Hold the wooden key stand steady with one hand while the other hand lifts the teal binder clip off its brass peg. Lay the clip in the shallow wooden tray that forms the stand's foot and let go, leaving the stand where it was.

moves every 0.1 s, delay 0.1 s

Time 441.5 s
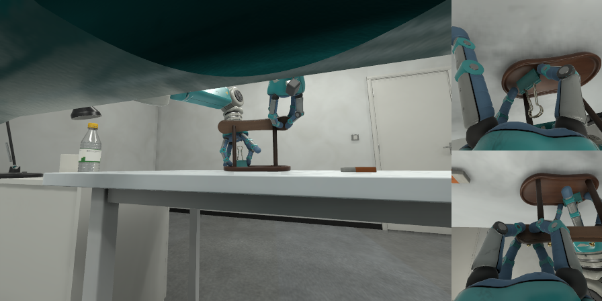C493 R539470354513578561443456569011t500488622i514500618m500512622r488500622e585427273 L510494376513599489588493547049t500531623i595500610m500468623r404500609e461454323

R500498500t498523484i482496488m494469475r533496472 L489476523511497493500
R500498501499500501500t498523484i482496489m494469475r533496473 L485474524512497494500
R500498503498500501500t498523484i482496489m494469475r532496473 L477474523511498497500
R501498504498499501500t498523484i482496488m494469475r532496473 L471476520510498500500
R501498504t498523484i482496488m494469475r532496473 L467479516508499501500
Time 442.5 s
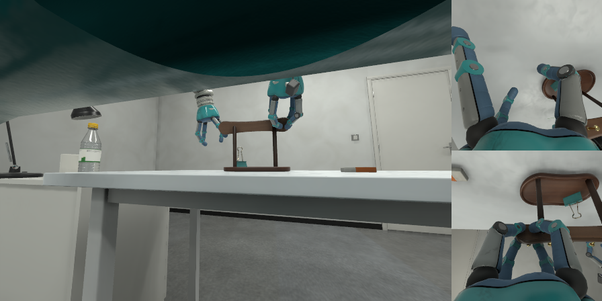C493 R539470357512581558442458570011t500488622i514500618m500512622r488500622e584429275 L488475395519596520585474545049t500531623i595500610m500468623r404500609e446445323

Rt498523484i482495488m493469475r533496472
Rt498523484i482495489m493469475r533496473
Rt498518489i486498492m498475483r526498481
Rt500506497i495499498m498491496r510499495
Rt500499500i501500500m500501500r499500500
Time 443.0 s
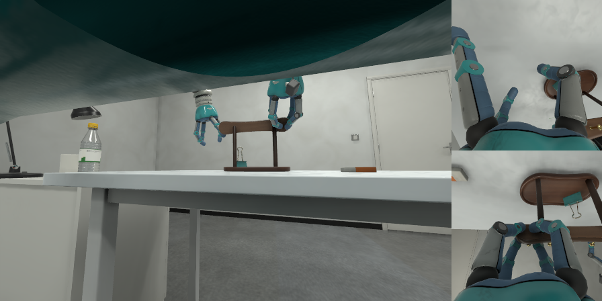C493 R539470357512581558442458570012t500488622i514500618m500513623r488500622e584429275 L488475395519596520585474546049t500531623i595500610m500468623r404500609e447445323

Rt500498500i502500500m500502500r498500500 L500498499
Rt500497499i504500500m500503499r497500499
Rt500497499i505500500m500503499r497500499
Rt500486500i517500503m500515499r484500499
Rt500483500i516500504m500516500r484500500
